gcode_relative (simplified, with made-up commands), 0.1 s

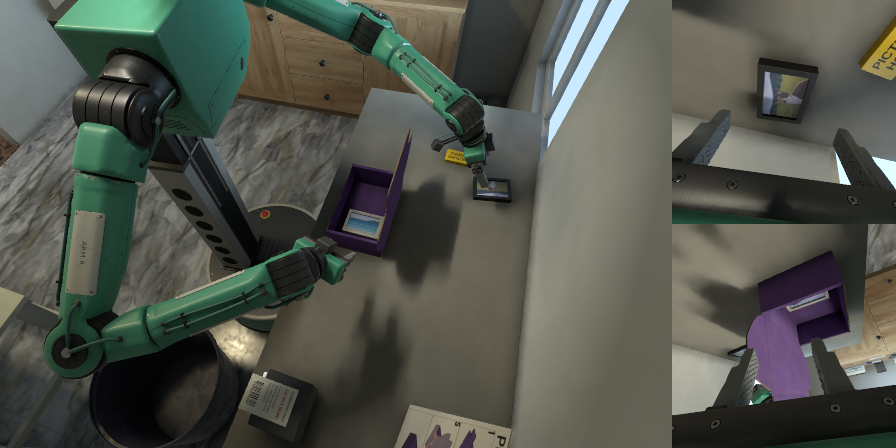R 446 -281 1025, 23 65 -73, -93 36 3, 53. L 770 95 923, 43 2 -90, -3 100 1, 103. Base. Camera 595 -663 1812, -19 49 -85, 97 22 -9

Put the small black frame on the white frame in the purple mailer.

T1 G91 G1 X12.1 Y1.2 Z2.1 A0.7 B-0.8 C3.7 S51.5
